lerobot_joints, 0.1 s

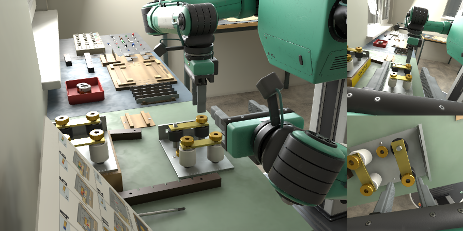R joints 86 -1 -80 88 85 -99 99, 504 148 120, 0 1 -100, -19 -98 -1, 40. L joints 40 46 0 71 134 -110 -63, 569 437 231, -10 -99 -5, -100 10 1, 58. Torso joints 487. Base. Camera 879 964 504, -32 -85 -42, -93 37 -3
{"right_j1.pos": 85.7, "right_j2.pos": -1.5, "right_j3.pos": -80.3, "right_j4.pos": 87.6, "right_j5.pos": 85.0, "right_j6.pos": -98.9, "right_j7.pos": 99.4, "right_grip.pos": 37, "left_j1.pos": 39.6, "left_j2.pos": 46.5, "left_j3.pos": 0.4, "left_j4.pos": 71.3, "left_j5.pos": 134.5, "left_j6.pos": -110.2, "left_j7.pos": -63.2, "left_grip.pos": 53, "t1.pos": 487.2, "forward.pos": 0.0, "left.pos": 0.0, "turn_left.pos": 0.0}

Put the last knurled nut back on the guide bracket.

{"right_j1.pos": 87.7, "right_j2.pos": -3.7, "right_j3.pos": -80.8, "right_j4.pos": 81.4, "right_j5.pos": 86.5, "right_j6.pos": -98.4, "right_j7.pos": 69.3, "right_grip.pos": 37, "left_j1.pos": 39.8, "left_j2.pos": 46.5, "left_j3.pos": 0.4, "left_j4.pos": 71.3, "left_j5.pos": 134.5, "left_j6.pos": -110.2, "left_j7.pos": -63.1, "left_grip.pos": 53, "t1.pos": 485.9, "forward.pos": 0.2, "left.pos": 0.1, "turn_left.pos": 0.0}
